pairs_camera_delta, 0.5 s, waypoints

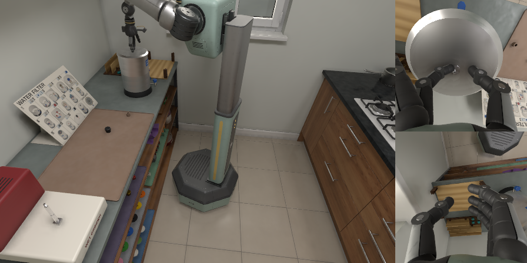R -126 -786 1656, -3 75 66, -15 65 -74, 25, tips 0 -23 145, 23 21 147, 0 21 146, -23 20 146. L -419 -542 1455, -6 76 65, 2 65 -76, 24, tips 0 22 145, 23 -103 129, 0 -20 147, -23 -103 129. Base. Camera 1723, 3 -75 -66

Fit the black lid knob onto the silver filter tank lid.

R: position x=+0 y=+0 z=+1 grip=-1 thumb thumb_x=+0 thumb_y=+0 thumb_z=+0 index index_x=+0 index_y=+0 index_z=+0 middle middle_x=+0 middle_y=+0 middle_z=+0 ring ring_x=+0 ring_y=+0 ring_z=+0 | L: position x=-2 y=-9 z=-10 grip=+1 thumb thumb_x=+0 thumb_y=+0 thumb_z=+0 index index_x=+0 index_y=+0 index_z=+0 middle middle_x=+0 middle_y=+0 middle_z=+0 ring ring_x=+0 ring_y=+0 ring_z=+0 | base forward=+0 left=+0 turn_left=+0.0
